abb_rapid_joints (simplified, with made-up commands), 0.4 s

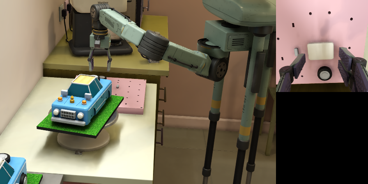R joints -28 112 79 99 -114 -96 38, 659 -211 979, -1 0 -100, 92 -38 -1, 64. Torso joints 611. Base. Camera 1088 1668 1662, -29 -88 -38, -96 29 5
MoveAbsJ [-27.9,112.4,79.5,99.1,-114.1,-96.3,37.9], v10, fine, tool0;
g_MoveTo 63.7;
Set_torso [611.0];
Set_base [0.0,0.0,0.0];

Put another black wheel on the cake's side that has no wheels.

MoveAbsJ [-16.3,108.7,83.6,98.5,-109.6,-93.2,26.7], v300, fine, tool0;
Set_torso [611.9];
